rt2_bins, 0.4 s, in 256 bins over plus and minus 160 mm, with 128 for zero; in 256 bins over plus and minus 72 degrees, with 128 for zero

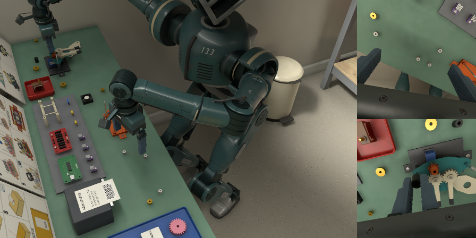R 440 -485 942, 2 -1 -100, -29 -96 0, 14. L 507 134 991, 0 0 -100, 0 -100 0, 110. Base. Camera 899 772 1839, -47 -51 -72, -75 66 2

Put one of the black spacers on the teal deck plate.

0 120 130 123 128 128 128 235 128 128 128 128 128 128 0 128 128 128
